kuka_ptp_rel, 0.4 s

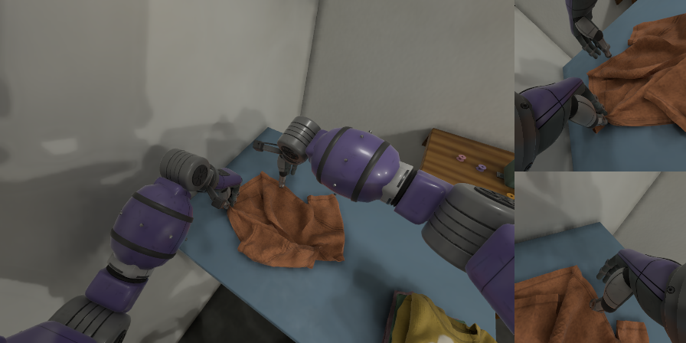R joints 84 15 -76 74 37 -71 66, 587 -2 46, -14 7 -99, 99 -7 -14, 43, tips 14 18 124, 21 75 126, 4 76 126, -13 76 122. L joints 37 15 -15 105 22 -83 -9, 489 137 25, -7 8 -99, -88 47 10, 0, tips 15 -39 125, 21 -52 126, 4 -49 126, -12 -47 122. Torso joints 459. Base. Head 8 48. Camera 152 11 544, 66 9 -74, 14 -99 0

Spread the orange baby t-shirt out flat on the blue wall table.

R: PTP_REL {A1 -1.44, A2 -0.41, A3 -0.40, A4 -0.75, A5 -1.99, A6 -0.53, A7 2.55}
R: GRIP(43.5)
R: SET_thumb({thumb_x 1.0, thumb_y 0.2, thumb_z -0.1})
